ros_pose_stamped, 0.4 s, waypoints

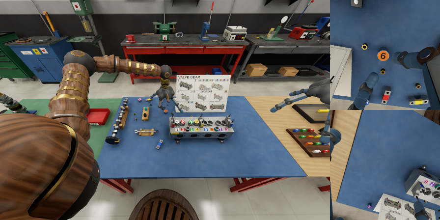R 653 -455 302, 0 0 -100, 0 100 0, 195, tips 0 -110 179, 146 0 157, 0 109 179, -146 0 157. L 705 244 86, -1 -1 -100, -97 24 0, 43, tips 0 31 179, 146 0 158, 0 -31 179, -146 0 157. Base. Head 20 46. Camera 113 27 692, 65 24 -72, 35 -94 0
right_pose: {position: {x: 0.6528, y: -0.4553, z: 0.3024}, orientation: {x: 0.000, y: -1.000, z: 0.000, w: 0.001}}
right_gripper: {position: 0.1954}
right_thumb: {thumb_x: 0.0000, thumb_y: -0.1097, thumb_z: 0.1789}
right_index: {index_x: 0.1459, index_y: 0.0000, index_z: 0.1572}
right_middle: {middle_x: 0.0000, middle_y: 0.1094, middle_z: 0.1790}
right_ring: {ring_x: -0.1459, ring_y: 0.0000, ring_z: 0.1572}
left_pose: {position: {x: 0.7046, y: 0.2440, z: 0.0864}, orientation: {x: 0.618, y: -0.786, z: 0.001, w: 0.005}}
left_gripper: {position: 0.0430}
left_thumb: {thumb_x: 0.0000, thumb_y: 0.0314, thumb_z: 0.1786}
left_index: {index_x: 0.1457, index_y: 0.0000, index_z: 0.1575}
left_middle: {middle_x: 0.0001, middle_y: -0.0312, middle_z: 0.1790}
left_ring: {ring_x: -0.1458, ring_y: 0.0002, ring_z: 0.1574}
base: {forward: 0.0000, left: 0.0000, turn_left: 0.000}
head: {pan: 0.353, tilt: 0.799}

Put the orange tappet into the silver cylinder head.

right_pose: {position: {x: 0.6523, y: -0.4559, z: 0.3025}, orientation: {x: 0.000, y: -1.000, z: 0.000, w: 0.001}}
right_thumb: {thumb_x: 0.0000, thumb_y: -0.1096, thumb_z: 0.1789}
right_index: {index_x: 0.1461, index_y: 0.0000, index_z: 0.1570}
right_ring: {ring_x: -0.1461, ring_y: 0.0000, ring_z: 0.1570}
left_pose: {position: {x: 0.7055, y: 0.2437, z: 0.0778}, orientation: {x: 0.618, y: -0.786, z: 0.001, w: 0.000}}
left_gripper: {position: 0.0435}
left_thumb: {thumb_x: 0.0000, thumb_y: 0.0315, thumb_z: 0.1786}
left_index: {index_x: 0.1457, index_y: 0.0000, index_z: 0.1576}
left_middle: {middle_x: 0.0001, middle_y: -0.0317, middle_z: 0.1785}
left_ring: {ring_x: -0.1453, ring_y: 0.0002, ring_z: 0.1580}
base: {forward: 0.0000, left: -0.0001, turn_left: 0.000}
